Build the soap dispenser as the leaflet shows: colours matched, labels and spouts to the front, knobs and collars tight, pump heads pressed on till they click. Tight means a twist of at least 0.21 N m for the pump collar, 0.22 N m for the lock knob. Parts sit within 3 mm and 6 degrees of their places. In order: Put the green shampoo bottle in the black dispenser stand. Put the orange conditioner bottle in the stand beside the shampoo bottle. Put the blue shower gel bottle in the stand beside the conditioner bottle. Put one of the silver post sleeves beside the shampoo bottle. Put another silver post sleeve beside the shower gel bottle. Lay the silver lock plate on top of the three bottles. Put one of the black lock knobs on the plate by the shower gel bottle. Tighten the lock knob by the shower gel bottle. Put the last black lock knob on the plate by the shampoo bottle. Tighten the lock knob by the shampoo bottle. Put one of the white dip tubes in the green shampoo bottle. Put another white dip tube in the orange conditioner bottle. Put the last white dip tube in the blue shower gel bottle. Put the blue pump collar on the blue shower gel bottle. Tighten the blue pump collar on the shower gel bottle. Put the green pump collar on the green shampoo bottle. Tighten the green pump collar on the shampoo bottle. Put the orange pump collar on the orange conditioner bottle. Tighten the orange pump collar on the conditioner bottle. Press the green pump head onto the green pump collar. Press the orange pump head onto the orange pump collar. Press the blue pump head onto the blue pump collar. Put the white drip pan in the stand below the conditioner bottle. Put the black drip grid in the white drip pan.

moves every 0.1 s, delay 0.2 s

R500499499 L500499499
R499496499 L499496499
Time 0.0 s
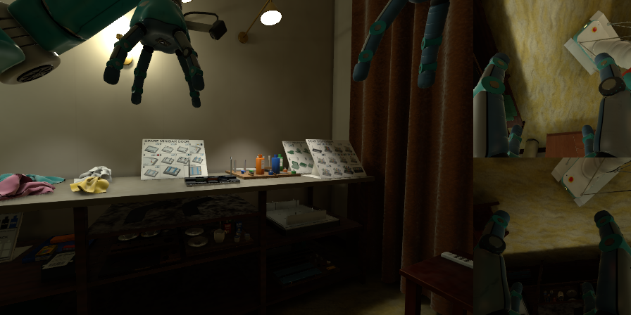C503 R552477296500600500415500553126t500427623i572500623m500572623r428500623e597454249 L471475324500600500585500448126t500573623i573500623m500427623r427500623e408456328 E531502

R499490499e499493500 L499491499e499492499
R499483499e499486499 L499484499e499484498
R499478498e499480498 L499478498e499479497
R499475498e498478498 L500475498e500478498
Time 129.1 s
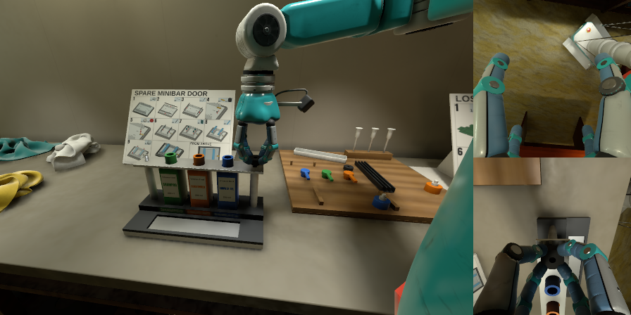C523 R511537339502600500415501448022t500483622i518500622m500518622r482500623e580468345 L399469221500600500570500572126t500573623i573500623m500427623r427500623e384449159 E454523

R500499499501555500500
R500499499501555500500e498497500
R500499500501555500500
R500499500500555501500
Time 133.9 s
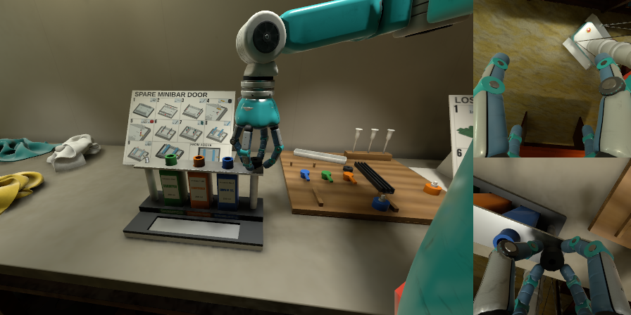C523 R510539339501600500587499451035t500476623i524500623m500524623r476500623e580469346 L399470221500600500570500572126t500573623i573500623m500427623r427500623e384450159 E454523

hold
R500499499500500500500
Rt500504500i497500500m500497500r504500500
R500498500500501500500i496500500m500496500r505500500
R501498500500503500500t500504500r505500500
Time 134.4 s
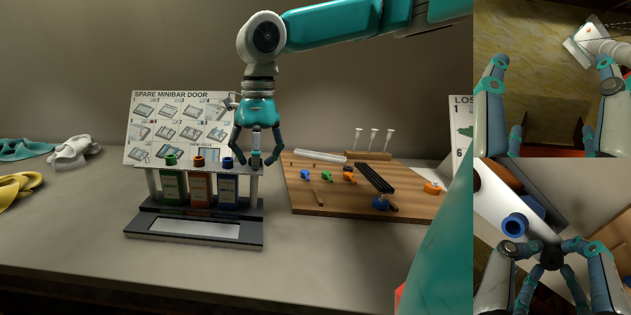C523 R511539339501600500600499490035t500476623i524500623m500524623r476500623e580469345 L399471221500600500570500572126t500573623i573500623m500427623r427500623e384450159 E454523

R501498499500504500500t500504500i496500500m500496500r505500499
R501498499500508500500t500504501i496500501m500496501r505500500
R500498500500527500500t500499500m500496500r501500500e499498500
R501499500501547500500t500501500i499500500m500499500r501500500
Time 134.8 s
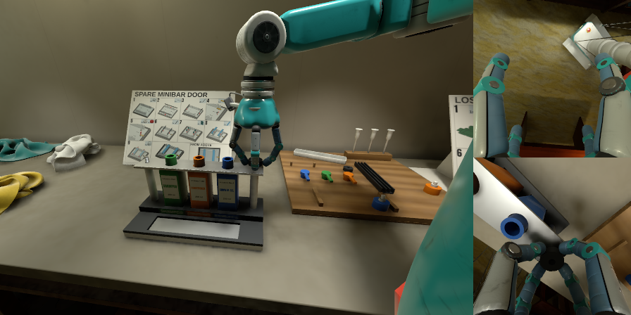C523 R511539339501600500599499487027t500480623i521500623m500520623r480500623e580469345 L399471221500600500570500572126t500573623i573500623m500427623r427500623e384450159 E454523

R501499500501556500500t500507497i492500496m500492496r509500496
R500498499501557500500t500513494i485500492m500486492r517500491
R500498499501557500500t500514493i483500491m500484491r519500490
R500498500501558501500i484500492m500485492r518500491
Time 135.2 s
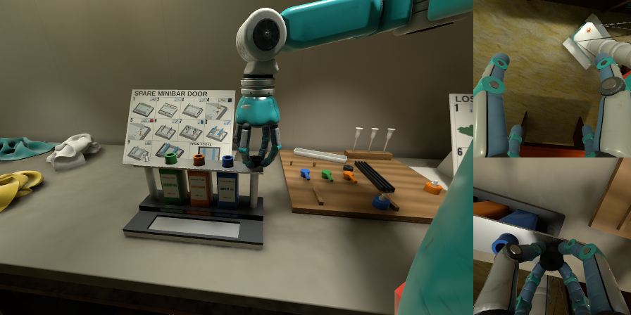C523 R511538339502600500581499442026t500480624i520500624m500519624r480500624e580468345 L399470221500600500570500572126t500573623i573500623m500427623r427500623e384449159 E454523

R501498500501558501500e500497500
R501497500501558500500i484500492m500484492 Le500498499
R500498500501557500500r518500491
R501497499501557500500t500514493i482500490m500482491r520500489e500499500
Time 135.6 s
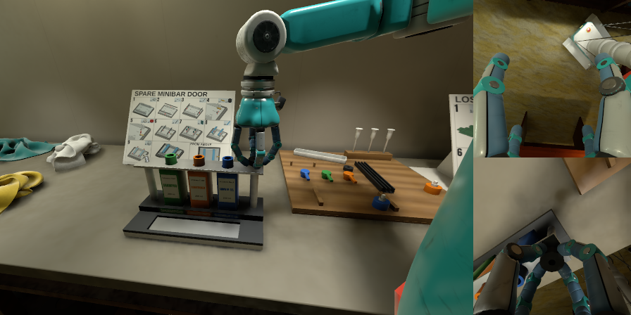C523 R511540339501600500498500400023t500482623i518500623m500518622r482500623e580470345 L399471221500600500570500572126t500573623i573500623m500427623r427500623e384450159 E454523

R501498500500558500500
R501498500500558500500
R501497499501558500500
R501498499501558500500
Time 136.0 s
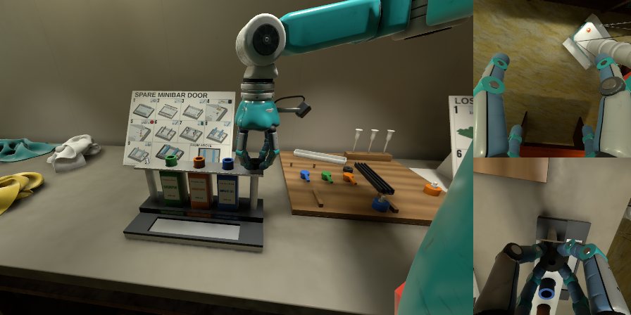C523 R511540339502600500430501429023t500482623i518500623m500518622r482500623e580470345 L399471221500600500570500572126t500573623i573500623m500427623r427500623e384450158 E454523

R501498499501557500500
R501497499501557500500e500498500
R501497500501558501500
R501498500501558501500
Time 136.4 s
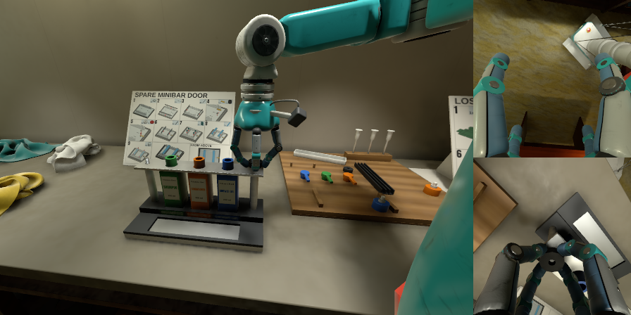C523 R511540339502600500402502519023t500482623i518500622m500518622r482500623e580471346 L399471221500600500570500572126t500573623i573500623m500427623r427500623e384450158 E454523

R501497499501558500500
R501497499501557500500
R501498499501557500500
R501497499501558500500e500498500 Le501500500
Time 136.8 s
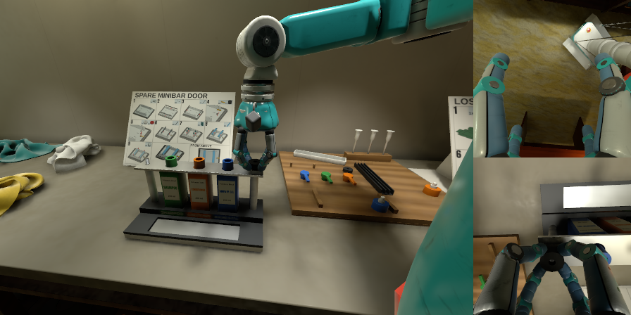C523 R510540339502600500451501587023t500482623i518500622m500518622r482500623e580471346 L399472221500600500570500572126t500573623i573500623m500427623r427500623e384450158 E454523

R501497499501558501500
R501497499501558501500
R501498499500557500500
R501498499500553500500
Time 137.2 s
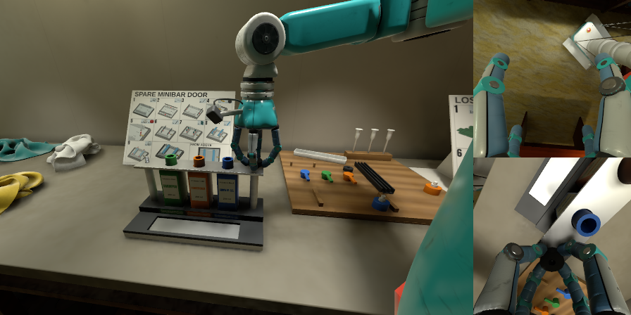C523 R511539339502600500535499594023t500482623i518500622m500518622r482500623e580471345 L399471221500600500570500572126t500573623i573500623m500427623r427500623e384449158 E454523

R501497499501534500500
hold
R500497499500502500500
hold
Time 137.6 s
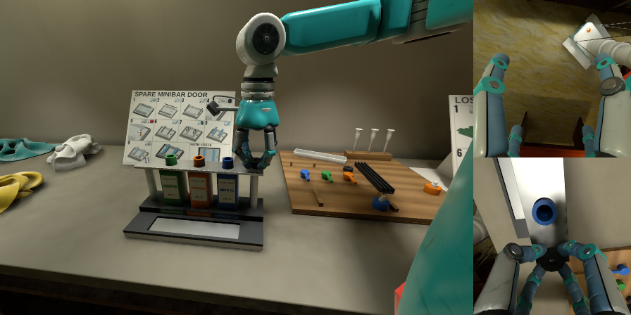C523 R511539339502600500588499548022t500482623i518500622m500518622r482500623e581471345 L399471221500600500570500572126t500573623i573500623m500427623r427500623e384449158 E454523

Rt500511495i486499494m499486494r515499493
R501497499500499500500t500504498i495500498m500495498r505500498
R501497499500497500500t500499500i501500500m500501500r499500500
R501498499500496500500t500498500i502500500m500502500r498500500
R501498499500492500500t500497500i503500500m500503500r497500500
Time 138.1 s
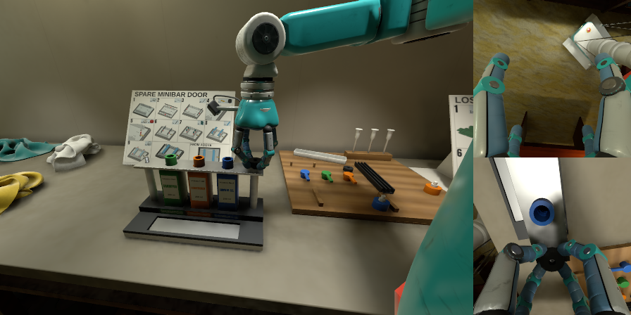C523 R511539339502600500588499547023t500482623i518500623m500518623r482500623e580471345 L399471221500600500570500572126t500573623i573500623m500427623r427500623e384449158 E454523

R500498500500473500500t500496500i504500500m500504500r496500500e499496500
R500498500500453500500m500503500
R500498500499445500500r497500500
R501498499499443500500t500499500m500502500
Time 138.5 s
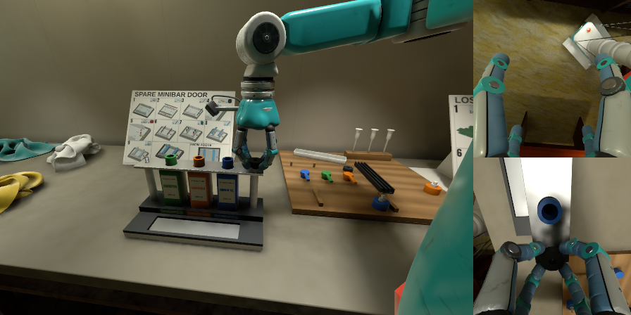C523 R511539339502600500577499564030t500478623i522500623m500521623r479500623e580471346 L399470221500600500570500572126t500573623i573500623m500427623r427500623e384449158 E454523

R501499499499442500500i501500500
R500499500500442500500
R500498500500443500500
R501498499499443499500e499496500
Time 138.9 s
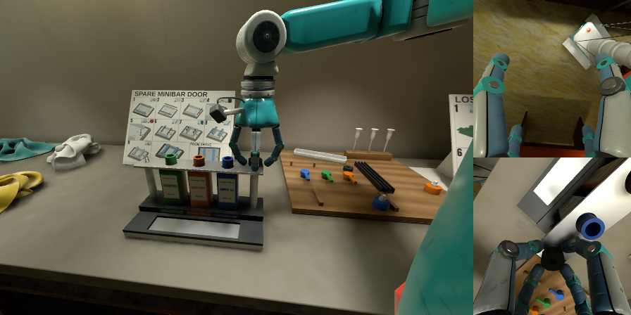C523 R511539339501600500513500599034t500476623i524500623m500524623r476500623e580470345 L399470221500600500570500572126t500573623i573500623m500427623r427500623e384449158 E454523

R501498499499443499500
R500498500499442500500
R500498500499442500500
R501498500500443500500
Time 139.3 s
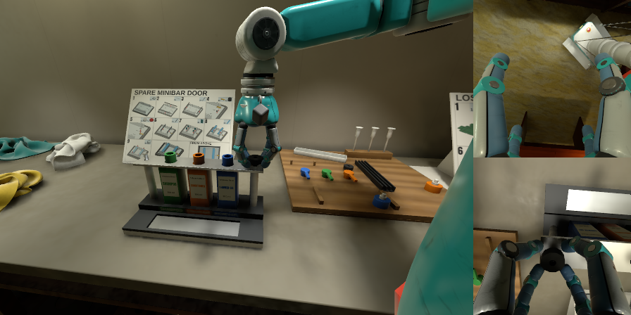C523 R511538339502600500425501567035t500476623i524500623m500524623r476500623e580468345 L399469221500600500570500572126t500573623i573500623m500427623r427500623e384449159 E454523

R501498500500443500500
R500498499499443500500e499497501
R500499499499442499500 Le499498499
R501499500500442500500
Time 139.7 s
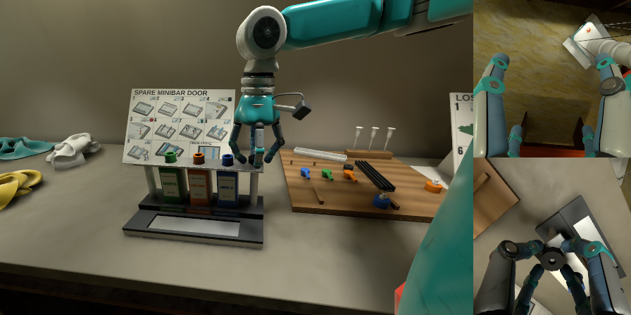C523 R511538339501600500400501497035t500476623i524500623m500524623r476500623e580469345 L399469221500600500570500572126t500573623i573500623m500427623r427500623e384448159 E454523

R501499499499442500500
R500497500499443500500
R500498500500443500500e499497500
R501498499500442500500
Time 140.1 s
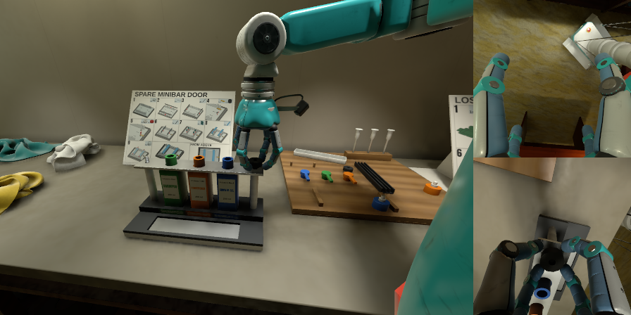C523 R511539339501600500447500415035t500476623i524500623m500524623r476500623e580470345 L399471221500600500570500572126t500573623i573500623m500427623r427500623e384450159 E454523

R501498499499442500500
R501498500499443500500
R500499500500443500500
R500499499500443500500
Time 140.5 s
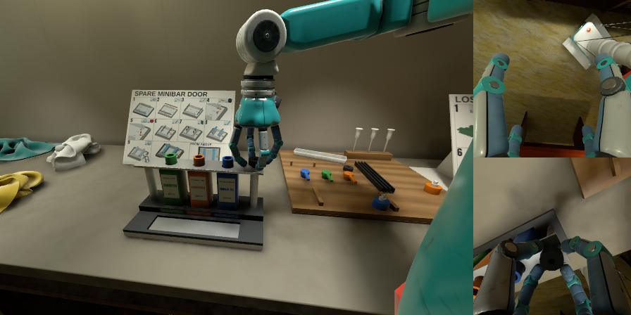C523 R511539339501600500530499405035t500476623i524500623m500524623r476500623e580469345 L399470221500600500570500572126t500573623i573500623m500427623r427500623e384449159 E454523

R500498499499442499500e499496501
R501498500499446499500
R501498500500467500500
R501499499500488500500
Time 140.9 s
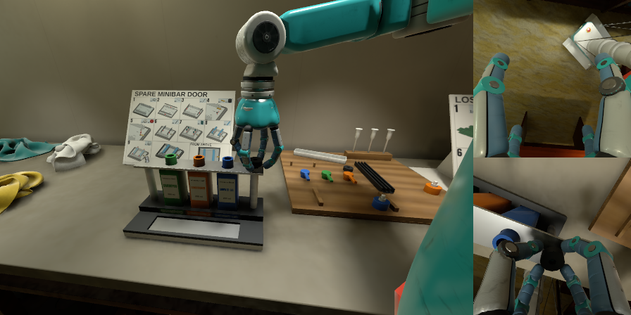C523 R510539339501600500587499451035t500476623i524500623m500524623r476500623e580469346 L399470221500600500570500572126t500573623i573500623m500427623r427500623e384449159 E454523

hold
hold
R500498499500502501500t500505500i496500500m500496500r505500500
R500499499500503501500i495500500
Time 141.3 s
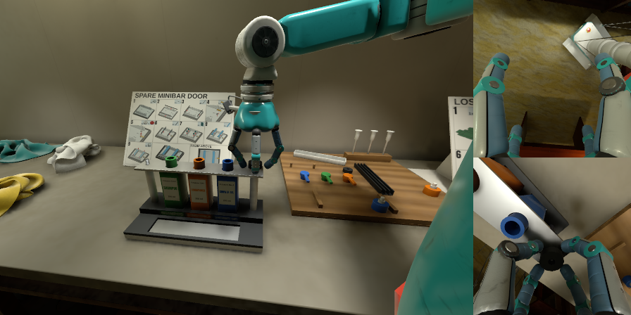C523 R511540339502600500600498491035t500476623i524500623m500524623r476500623e580470346 L399472221500600500570500572126t500573623i573500623m500427623r427500623e384450158 E454523

R501499499500504500500t500506500i495500500m500495500r505500500
R501498500500508500500t500506500i495500500m500495500r506500500
R501498500500527500500t500501500i495500500m500495500r506500500
R501499500501547500500t500502499i499500499m500499500r502500499
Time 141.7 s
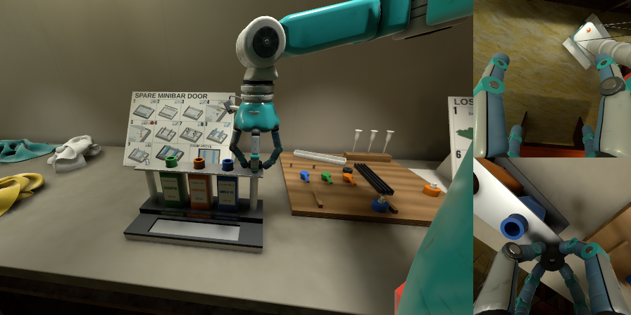C523 R510541339501600500599499487028t500480623i521500623m500522623r479500623e580470346 L399472221500600500570500572126t500573623i573500623m500427623r427500623e384450158 E454523

R501499500501556500500t500507496i492500496m500492496r509500495
R501499499501557500500t500513493i485500492m500485492r516500491
R501498499501557500500t500516492i480500490m500481490r521500489
R501498499501558500500
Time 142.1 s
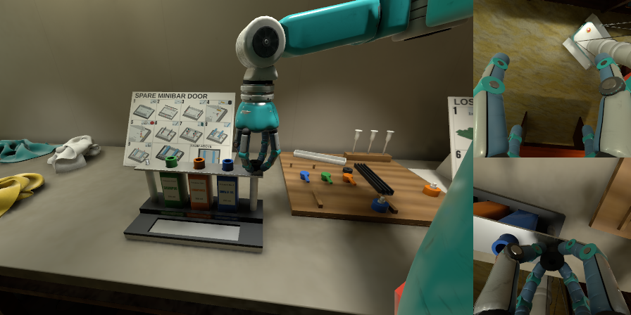C523 R510541339501600500581499442025t500481624i519500624m500519624r481500624e580470346 L399472221500600500570500572126t500573623i573500623m500427623r427500623e384450158 E454523

R501498499501558500500e500498500
R501497499501557501500
R501497499501557501500
R501498499500558500500
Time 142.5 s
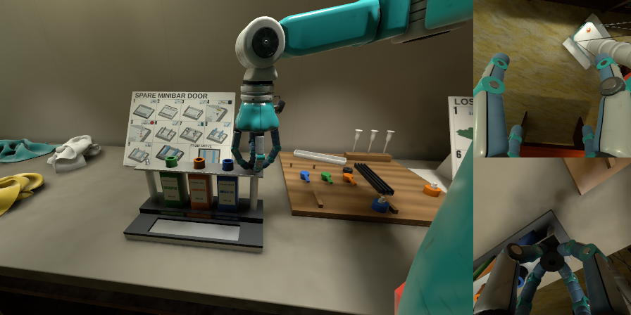C523 R511540339502600500497500400022t500482623i518500623m500518622r482500623e580470346 L399472221500600500570500572126t500573623i573500623m500427623r427500623e384450158 E454523

R501498499500558500500
R500498499501558500500
R500498499501558500500
R501498499501557500500e500498500
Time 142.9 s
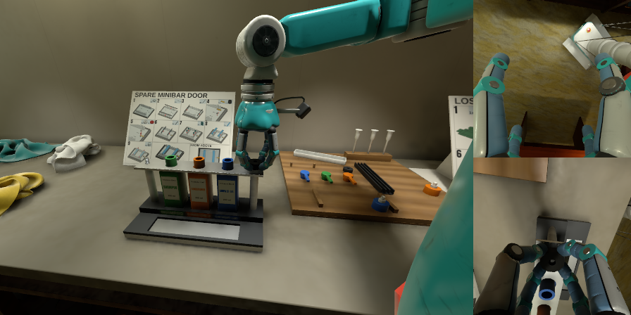C523 R511540339501600500429501429022t500482623i518500623m500518622r482500623e580471345 L399471221500600500570500572126t500573623i573500623m500427623r427500623e384450158 E454523

R501498499501557500500
R500498499501558500500
R500498500501558501500
R501497500501558501500
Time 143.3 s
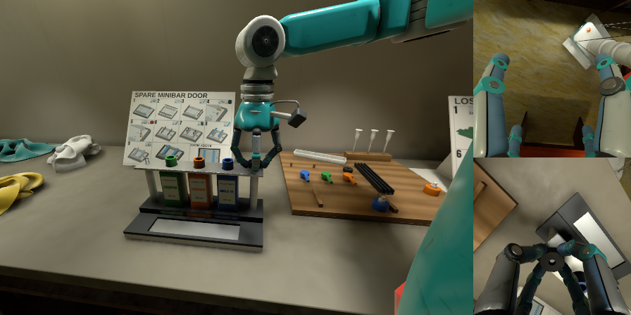C523 R511540339502600500402502519022t500483623i518500623m500518622r482500623e580471346 L399471221500600500570500572126t500573623i573500623m500427623r427500623e384450158 E454523

R501498499501558500500
R500498500501558500500
R501497500501557500500e500498500
R501498500501557500500
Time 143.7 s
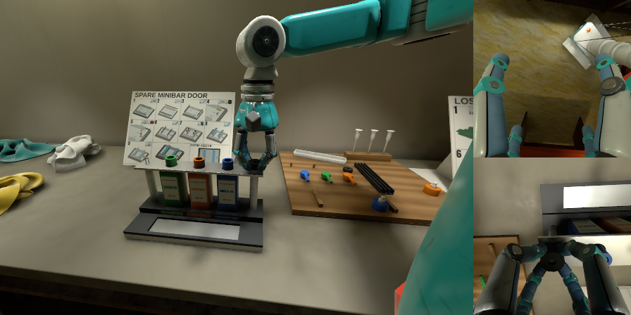C523 R511540339502600500451501587022t500483623i518500623m500518622r482500623e580472346 L399471221500600500570500572126t500573623i573500623m500427623r427500623e384450158 E454523

R500498500501558500500
R501497500501558501500
R501498500501558501500
R501498500501554500500
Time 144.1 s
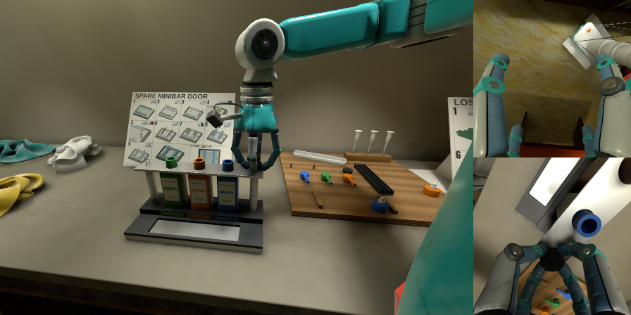C523 R511541339502600500524500597022t500482623i518500623m500518623r482500623e580473346 L399472221500600500570500572126t500573623i573500623m500427623r427500623e384450158 E454523

R501498500501534500500
hold
hold
hold
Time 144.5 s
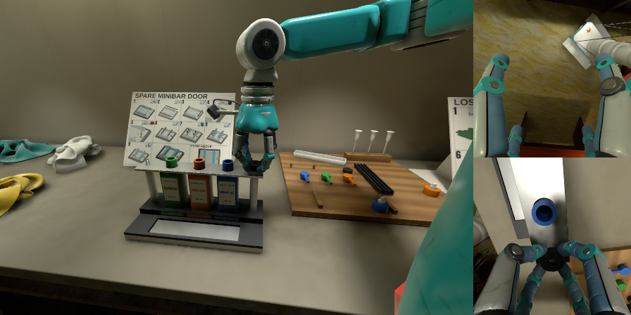C523 R510541339501600500588499548022t500482623i518500623m500518622r482500623e581474345 L399472221500600500570500572126t500573623i573500623m500427623r427500623e384450158 E454523

R501498500500499499500t500507497i490500496m500490496r511500495
R501498500500498500500t500499500i499500500m500499500r501500500
R501498500500496500500t500499500i501500500m500501500r499500500
R501498499500491500500t500498500i503500500m500503500r498500500
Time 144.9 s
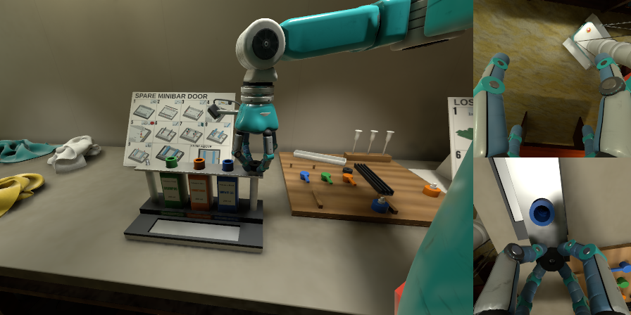C523 R511541339502600500588498547023t500482623i518500623m500518623r482500623e581474346 L399472221500600500570500572126t500573623i573500623m500427623r427500623e384450158 E454523

R500498499499473500500t500497499i504500499m500504499r497500499e498496501
R500498499499454500500t500495500i505500500m500505500r495500500
R500498500499444500500t500496500
R501499500500442500500r497500500
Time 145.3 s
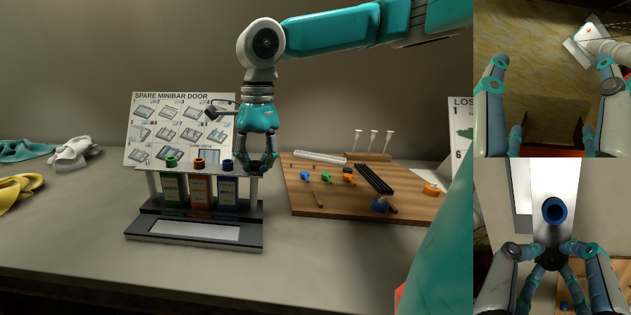C523 R511541339501600500577499564028t500479623i521500623m500521623r480500623e581473345 L399472221500600500570500572126t500573623i573500623m500427623r427500623e384450158 E454523

R501499499500443500500i501500500
R501498499499443499500
R500498499499442499500
R500498500499442500500e499497501
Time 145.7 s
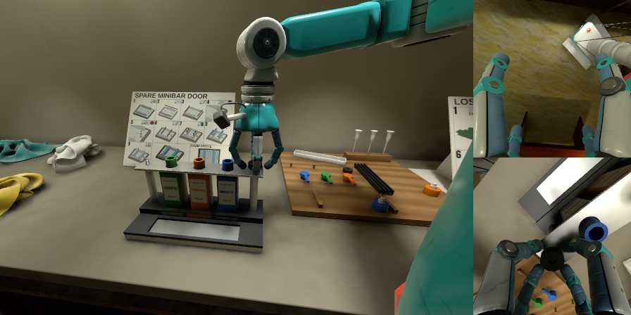C523 R511541339501600500503500600036t500475623i525500623m500524623r475500623e581473345 L399472221500600500570500572126t500573623i573500623m500427623r427500623e384450158 E454523

R500498500499442500500
R500498500500443500500
R500499499500443500500
R501498499499442500500
